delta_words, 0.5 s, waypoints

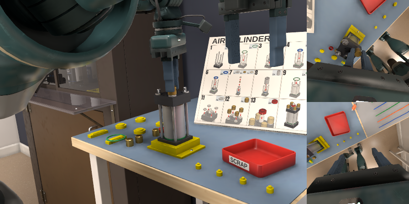R 160 60 530, 1 100 0, 48 0 -88, 82. L 34 137 759, 0 100 1, -40 1 -92, 20. Base. Camera 310, -2 22 97, 100 8 0

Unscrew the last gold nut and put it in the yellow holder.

R right 0 L right 0 ccw 47 tipright 1 close 6 B500500500
